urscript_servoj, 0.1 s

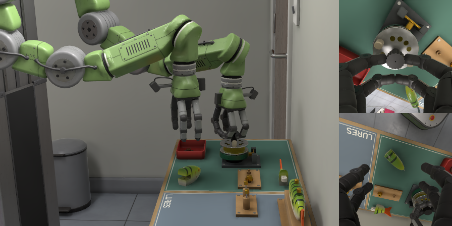R joints -22 -7 66 51 56 -143 -46, 492 -30 926, 0 0 -100, -57 82 0, 86, tips 19 -51 146, 18 51 146, -18 51 147, -18 -51 147. L joints -6 11 37 55 53 -133 -164, 555 130 858, -5 -6 -100, 77 -64 0, 23, tips 19 19 131, 18 -20 131, -18 -7 130, -18 6 130. Torso joints 740. Base. Camera 1024 -1315 1359, -40 88 -27, 92 40 -4
servoj([-0.3882, -0.1161, 1.1562, 0.8901, 0.9832, -2.4994, -0.7996]) # right
rq_move(81) # right
set_thumb([0.019, -0.051, 0.146]) # right
set_index([0.018, 0.051, 0.146]) # right
set_middle([-0.018, 0.051, 0.147]) # right
set_ring([-0.018, -0.051, 0.147]) # right
servoj([-0.1104, 0.1959, 0.6449, 0.9613, 0.9215, -2.3282, -2.8554]) # left
rq_move(209) # left
set_thumb([0.019, 0.019, 0.131]) # left
set_index([0.018, -0.020, 0.131]) # left
set_middle([-0.018, -0.007, 0.130]) # left
set_ring([-0.018, 0.006, 0.130]) # left
set_torso([0.740])
set_base([0.000, 0.000, 0.0000])

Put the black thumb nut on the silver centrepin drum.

servoj([-0.3880, -0.1150, 1.1553, 0.8896, 0.9829, -2.4990, -0.8001]) # right
rq_move(80) # right
servoj([-0.1106, 0.1977, 0.6358, 0.9726, 0.9313, -2.3505, -2.9718]) # left
rq_move(205) # left
set_thumb([0.019, 0.021, 0.131]) # left
set_index([0.018, -0.021, 0.131]) # left
set_middle([-0.018, -0.008, 0.130]) # left
set_ring([-0.018, 0.008, 0.130]) # left
set_base([0.000, 0.000, 0.0002])
